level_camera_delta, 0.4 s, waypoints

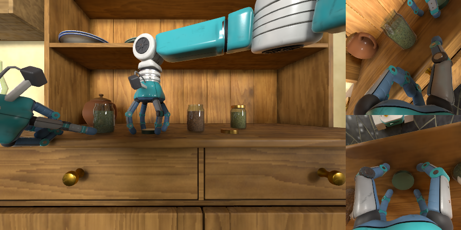R -64 37 337, 0 100 0, -58 0 82, 76, tips 0 -45 123, 44 0 123, 0 44 123, -44 0 123. L -244 37 276, 28 35 89, 96 -4 -29, 93, tips 0 76 122, -16 0 76, 0 -30 123, 14 0 95. Head -3 0. Camera 909, 0 0 100, 100 0 0

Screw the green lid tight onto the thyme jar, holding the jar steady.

R500501501500500500475t500514500i487500500m500487500r514500500 L510488532510499499499i499500504m500500500r507500484 E500500
